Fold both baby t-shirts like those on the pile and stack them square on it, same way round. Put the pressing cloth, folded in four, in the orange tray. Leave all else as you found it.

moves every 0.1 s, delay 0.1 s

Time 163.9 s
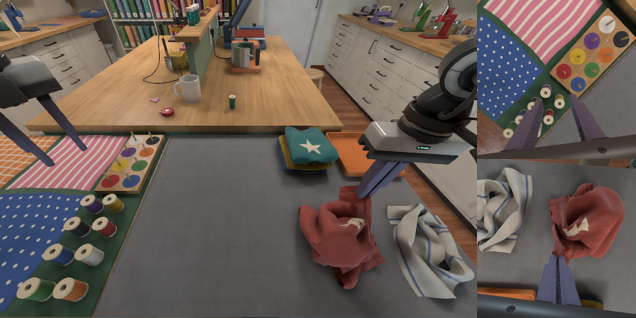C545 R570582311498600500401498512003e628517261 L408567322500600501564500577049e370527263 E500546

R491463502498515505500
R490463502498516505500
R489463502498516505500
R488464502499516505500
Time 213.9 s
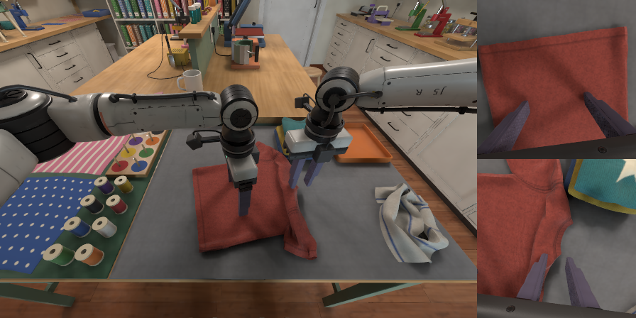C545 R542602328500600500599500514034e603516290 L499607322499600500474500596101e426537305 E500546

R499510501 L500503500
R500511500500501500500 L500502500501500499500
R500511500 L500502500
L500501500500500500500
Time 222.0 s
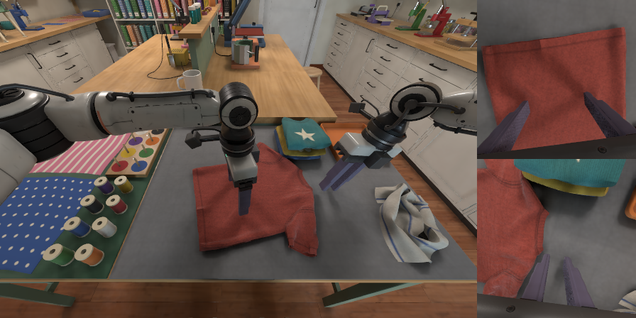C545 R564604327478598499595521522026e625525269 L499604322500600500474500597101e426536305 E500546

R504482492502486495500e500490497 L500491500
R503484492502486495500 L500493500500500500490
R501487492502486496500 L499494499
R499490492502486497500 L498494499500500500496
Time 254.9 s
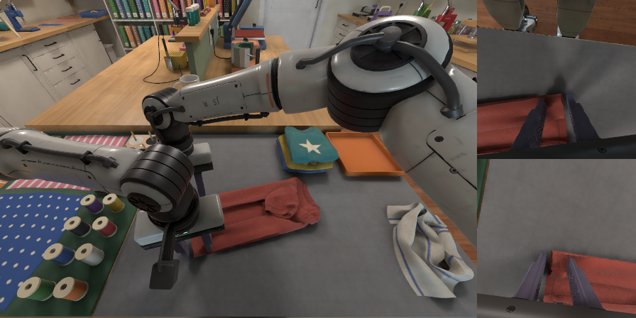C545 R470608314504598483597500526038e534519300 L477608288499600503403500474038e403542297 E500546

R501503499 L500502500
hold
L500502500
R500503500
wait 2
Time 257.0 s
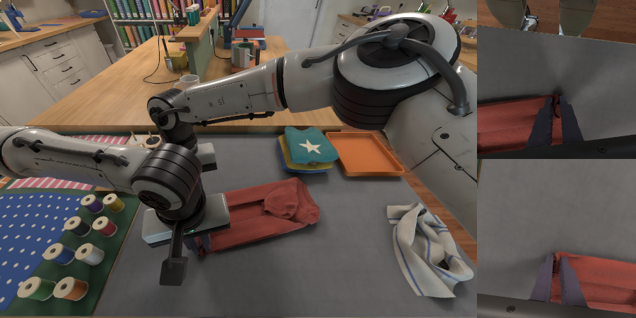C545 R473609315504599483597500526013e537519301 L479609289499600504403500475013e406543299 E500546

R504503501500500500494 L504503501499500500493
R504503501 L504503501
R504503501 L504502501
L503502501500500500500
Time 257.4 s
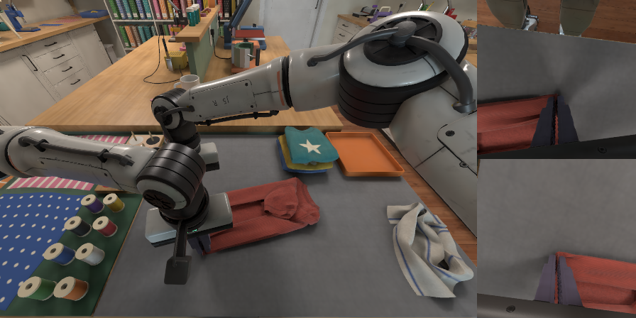C545 R474609315504599483597501526005e538518301 L480609289499600503403500475005e407543299 E500546

L502502500500500500490
L501503500
hold
hold
R503500501 L502499500
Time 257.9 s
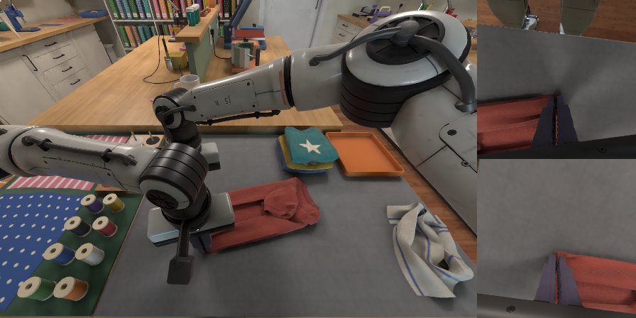C545 R474609315503599483597501526005e538518301 L481609289499600504403500475004e408543299 E500546

R505496501500500500500 L503495500500500499500
R506491501 L504491501
R505488501500500501500 L505487501
R506486502500500502500 L506486502501500499500
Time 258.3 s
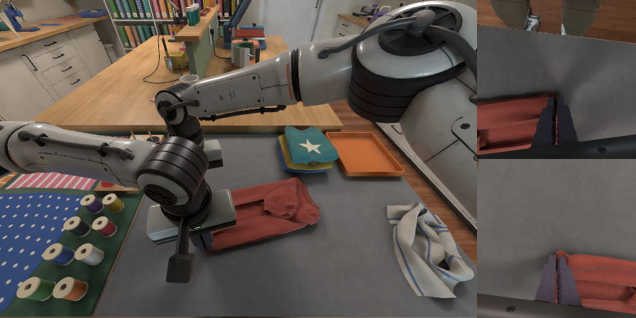C545 R476605315503599483597502526005e541516301 L482605289500600504403500475004e409541300 E500546

R508485503500500502500 L508485502
R510483503500500502500 L511483503501500499500
R512482503500500502500 L513483503501500499500
R514483504500500502500 L514484503501500499500
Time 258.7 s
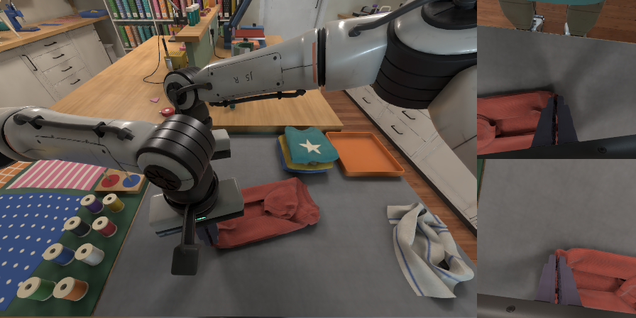C545 R480598317499599484597505526005e548511301 L487598290501600505403503475004e412537302 E500546

R515484504500501502500 L514484504501500498500
R516485504500501502500 L516485504
R517486505500500502500 L517486505501500498500
R518487505499500502500 L518487505
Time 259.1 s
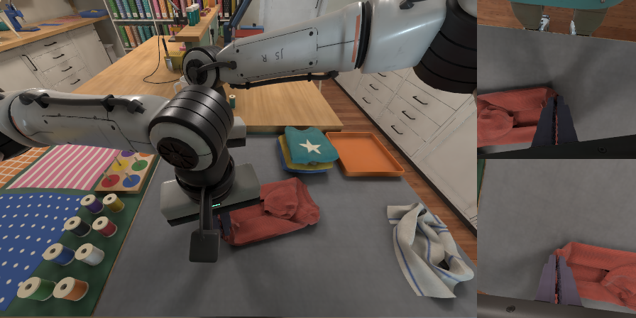C545 R487591319496599484596508525005e557507301 L494591292504600507403505475004e418533303 E500546

R519488505499500502500 L519488505501500498500
R520489506500500502500 L520490505
R521491506500500502500 L521491505502500498500
R521492506500500502500 L521492506
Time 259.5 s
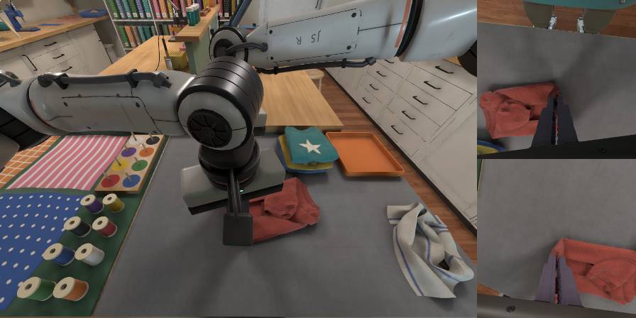C545 R496586321492598483596512525005e567506300 L502586294506599508404508475004e426530305 E500546

R521494506500500502500 L521493506501500498500
R522495506500500502500 L521495506501500498500
R522496506500501502500 L522496506
R522497506500501502500 L522498505501500499500
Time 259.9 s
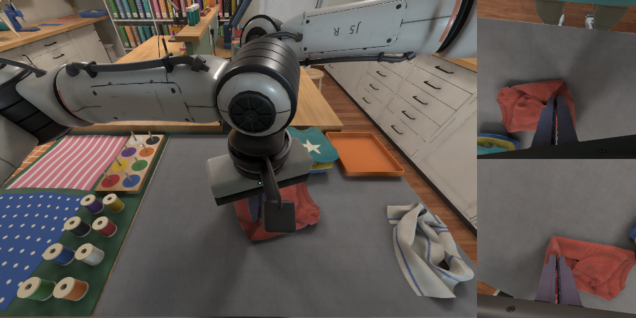C545 R505584324489598484596515524005e577505298 L512583297508599509404510475004e434529306 E500546

R522499506500500502500 L522500505502500498500
R522501506500500502500e520501494 L522501506
R522502506500500502500e519502494 L522502506501500498500
R521503506500500502500e519504494 L521503505501500498500
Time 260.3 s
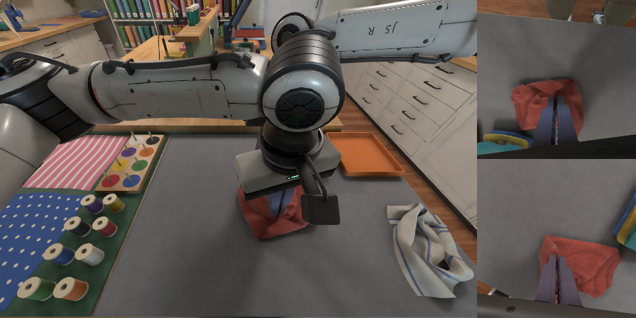C545 R515584326485598484595518524005e586506295 L522584299509599511404512475004e442528306 E500546

R520505506500500502500e518506495 L520505505501500498500
R520507505500500502500e518506494 L520506505501500498500
R520508505500500502500e516507495 L520508505501500498500
R519509505500500502500e516508495 L519509505502500498500
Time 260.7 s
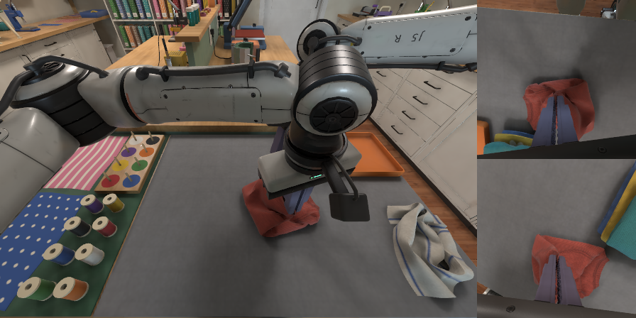C545 R524586329482597484595522524005e594509293 L530586302512599512404514475004e449530305 E500546

R517510505500501503500e515508495 L517510505
R516512505 L516511504501500498500
R515513505500500502500 L516513503501500498500
R514514504500500502500 L514514503501500498500
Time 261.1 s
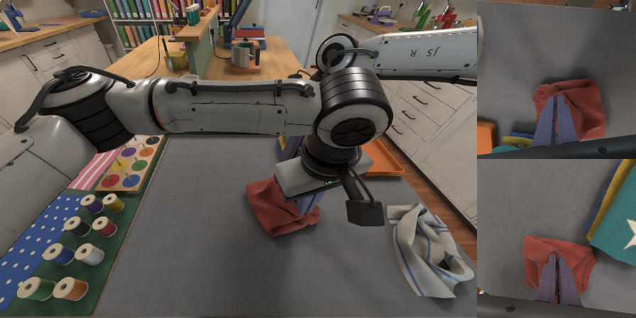C545 R531591331478596484594525524005e600513291 L538591303514598514405517475004e454532305 E500546

R514515503500500502500 L513514503501500498500
R511514503500500502500 L511514503501500498500
R509514503500501502500 L509514502e505504499
R507513502500501502500 L507513502501500499500
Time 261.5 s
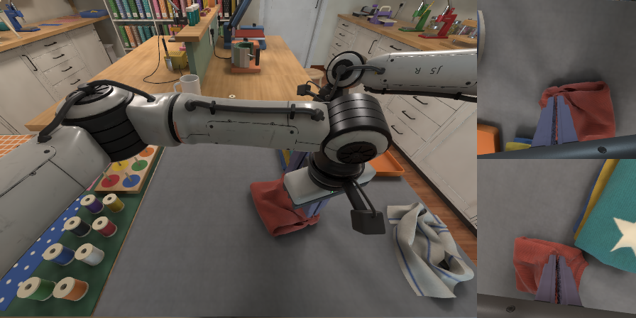C545 R536598332475595484593528523005e604517290 L543598305516598515405519476004e458535304 E500546

R505512501500500502500 L505512502501500499500
R504510501 L504511501501500499500
R503508501 L503508500
L502504500500500499500
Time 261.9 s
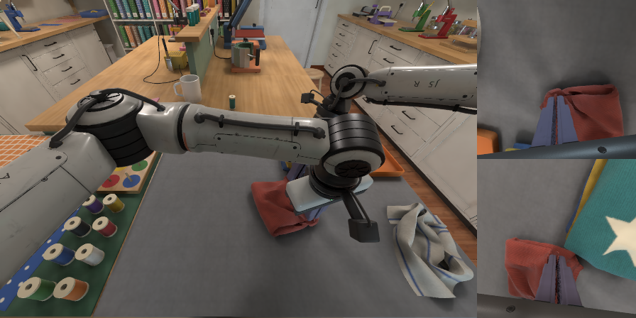C545 R538603333473595484593530523005e605520290 L545603305517597517405520476004e459537304 E500546

R500501500
hold
R500500500
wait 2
R500500501500500501505 L500500500500500500510
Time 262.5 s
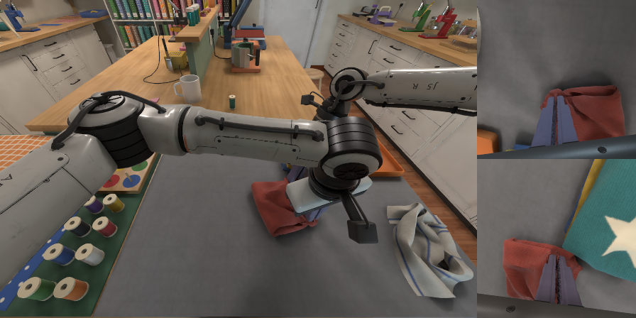C545 R538603333474595484593530523005e605520290 L545603305517597516405521476004e458538304 E500546

R501499501500500501513 L501500500500500500513
L502499500
R501498500500500501521 L501499500501501500515
R501498500 L501499500
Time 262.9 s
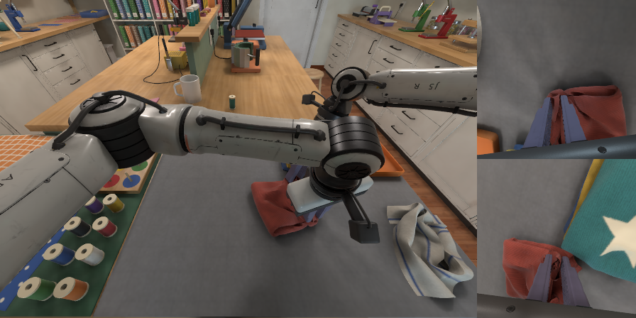C545 R539602333472595484592531523026e606521289 L545602305517597517405521477026e459538304 E500546

R501499500 L501499500
hold
hold
hold
R509499501501500497500 L509499502500500497500
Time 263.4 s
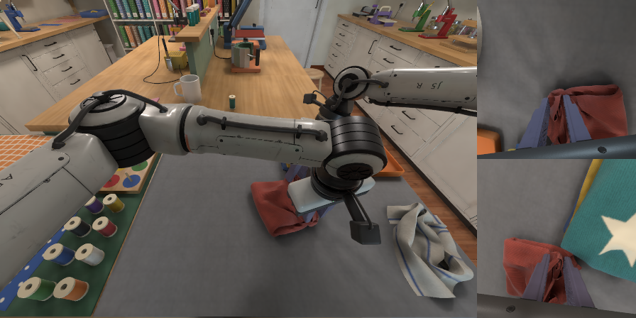C545 R539602333472595484592531523026e606521289 L545602305517597517405521477026e459537304 E500546

R517498501502500494500 L517498504501500494500
R516497500502500493500 L517496503502500494500
R512494500502500493500 L513494502502500494500
R507486500502500494500 L508488501
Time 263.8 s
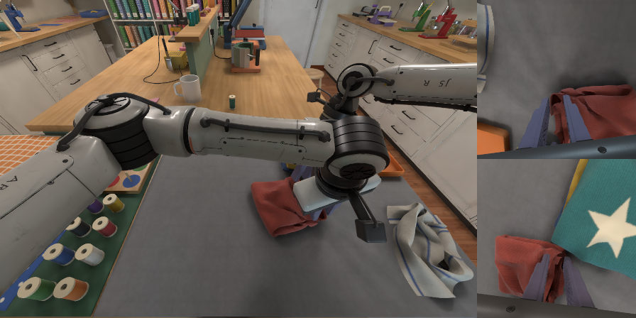C545 R545601333480597486594523524026e607518288 L551601306524595519407528477026e460538304 E500546

R503480499 L505482500
R500475499500500498500 L503478499
R501475499500500498500 L502477499
R500484499 L500485500
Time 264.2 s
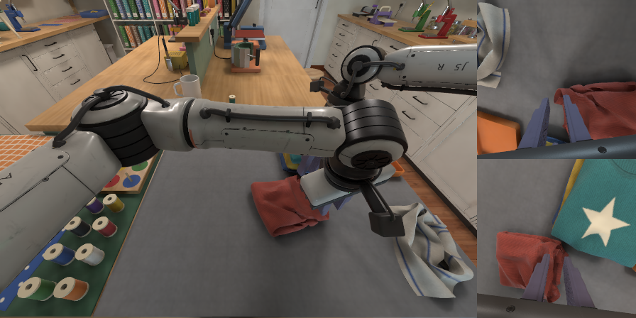C545 R546592333485598488595518524026e606513286 L553593306526595519407530478026e461534303 E500546

hold
hold
hold
hold
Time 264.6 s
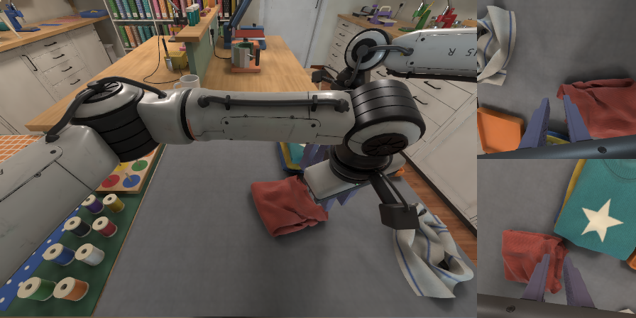C545 R546589333485598488596517524026e606512286 L553590306526595519407530478026e461534303 E500546

R498499500 L491499498499501501500e492496502
R495498501500500499500 L481497495499502502500
R491497500500499498500 L472495493499504503500
R489497499500499498503 L465494492498505505503
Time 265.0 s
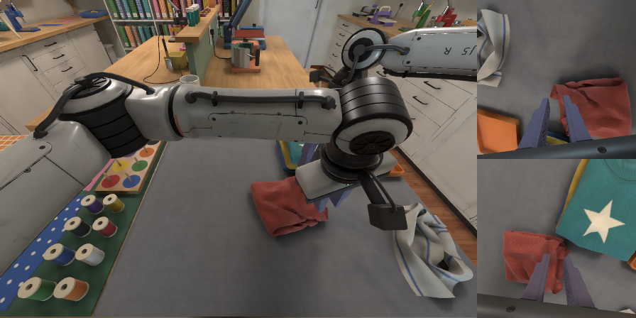C545 R544589333487598488596516525026e604511287 L546589304524595517406528480026e456533305 E500546

R488496499501500498500e489492504 L457493491497506506500
R487496499501500498500e487491504 L452492489497507507500
R486496498501500497500 L450492489497507507500
R487498497500500497505 L451493490497507508500e468492500
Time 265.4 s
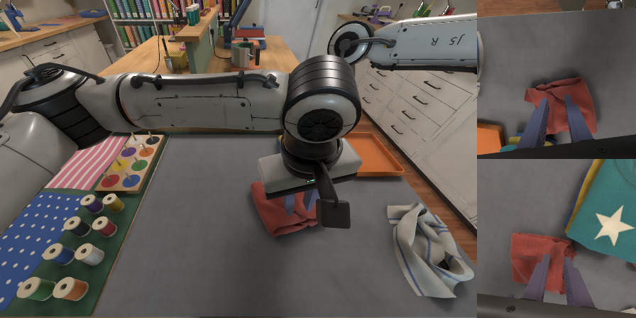C545 R538586332491599489596512525029e599508289 L526585300517598512402519489029e441531306 E500546

R487498497500500497500 L453493492496507508500
R488499496501500498500 L454493494496507508500
R489500496501499499500 L456494496497509506503
R489500495501499499500 L459494498498512505500
